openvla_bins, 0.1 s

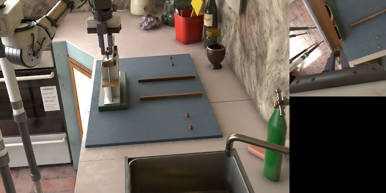R -135 -162 1409, 6 88 47, 99 1 -13, 17. Base. Camera 767, -6 -88 -48

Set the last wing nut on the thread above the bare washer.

128 130 129 128 128 128 21 128 128 128
